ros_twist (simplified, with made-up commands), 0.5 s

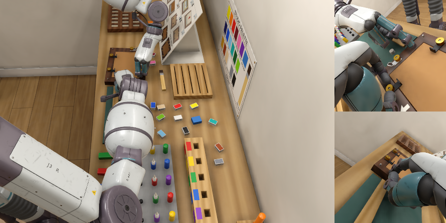R 464 167 11, 2 23 -97, 15 96 23, 0, tips 44 96 117, 41 136 149, 7 50 80. L 574 254 23, -1 -1 -100, 58 82 -1, 7, tips 25 -39 133, 27 -78 136, 9 -55 90. Base. Camera 285 -734 988, 25 60 -76, 94 -34 4

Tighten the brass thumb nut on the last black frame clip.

right_twist: {linear: {x: -0.001, y: 0.000, z: 0.001}, angular: {x: 0.00, y: 0.00, z: 0.00}}
right_gripper: {position: 0.000}
right_thumb: {thumb_x: 0.000, thumb_y: 0.000, thumb_z: 0.000}
right_index: {index_x: 0.001, index_y: -0.002, index_z: 0.002}
right_middle: {middle_x: 0.000, middle_y: 0.000, middle_z: 0.000}
left_twist: {linear: {x: 0.002, y: 0.007, z: 0.001}, angular: {x: -0.01, y: 0.01, z: 1.50}}
left_gripper: {position: 0.007}
left_thumb: {thumb_x: 0.000, thumb_y: 0.000, thumb_z: 0.000}
left_index: {index_x: 0.000, index_y: 0.000, index_z: 0.000}
left_middle: {middle_x: 0.000, middle_y: 0.000, middle_z: 0.000}
cmd_vel: {linear: {x: 0.000, y: 0.000}, angular: {z: 0.000}}
